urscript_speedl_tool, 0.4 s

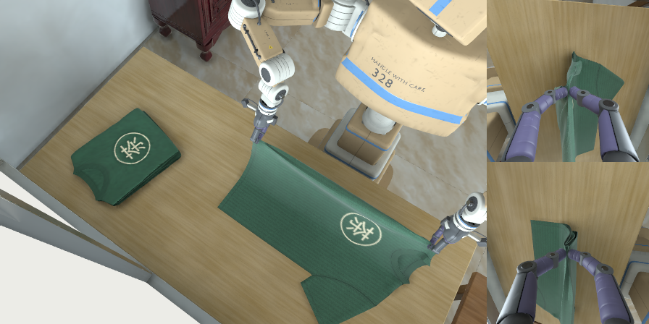R 58 1121 567, -15 97 -21, 54 26 80, 1, tips 0 -10 144, 0 7 144. L 579 1122 211, -15 97 -22, -55 -26 -80, 0, tips 0 10 144, 0 -7 144. Base. Camera 2117, 1 92 39, 100 -1 0

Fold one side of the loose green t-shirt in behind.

speedl(in_tool([0.000, 0.033, 0.028, 0.00, 0.00, 0.00]), a=5) # right
rq_move(255) # right
set_thumb([0.000, 0.000, 0.000]) # right
set_index([0.000, 0.000, 0.000]) # right
speedl(in_tool([-0.001, -0.035, 0.027, 0.00, 0.00, 0.00]), a=5) # left
rq_move(255) # left
set_thumb([0.000, 0.000, 0.000]) # left
set_index([0.000, 0.000, 0.000]) # left
set_base([0.000, 0.000, 0.000])
